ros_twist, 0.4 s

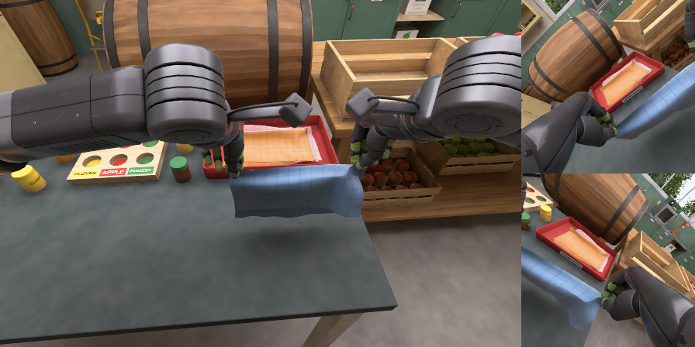R 430 -199 195, 0 3 -100, 100 3 0, 0, tips 15 43 123, 20 56 125, 4 55 125, -13 50 122, -28 53 110. L 432 22 193, 0 -2 -100, -100 7 0, 0, tips 16 -37 125, 23 -51 126, 5 -48 125, -12 -47 122, -28 -49 109. Base. Head -3 42. Camera 118 -6 511, 68 -4 -73, -5 -100 0

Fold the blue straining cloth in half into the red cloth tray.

right_twist: {linear: {x: 0.080, y: 0.025, z: 0.034}, angular: {x: 0.00, y: 0.01, z: 0.02}}
right_gripper: {position: 0.000}
right_thumb: {thumb_x: 0.000, thumb_y: 0.000, thumb_z: 0.000}
right_index: {index_x: 0.000, index_y: 0.000, index_z: 0.000}
right_middle: {middle_x: 0.000, middle_y: 0.000, middle_z: 0.000}
right_ring: {ring_x: 0.000, ring_y: 0.000, ring_z: 0.000}
right_little: {little_x: 0.000, little_y: 0.000, little_z: 0.000}
left_twist: {linear: {x: 0.073, y: 0.027, z: 0.038}, angular: {x: 0.00, y: 0.01, z: 0.03}}
left_gripper: {position: 0.000}
left_thumb: {thumb_x: 0.000, thumb_y: 0.000, thumb_z: 0.000}
left_index: {index_x: 0.000, index_y: 0.000, index_z: 0.000}
left_middle: {middle_x: 0.000, middle_y: 0.000, middle_z: 0.000}
left_ring: {ring_x: 0.000, ring_y: 0.000, ring_z: 0.000}
left_little: {little_x: 0.000, little_y: 0.000, little_z: 0.000}
cmd_vel: {linear: {x: 0.000, y: 0.000}, angular: {z: 0.000}}
head: {pan: 0.00, tilt: 0.00}
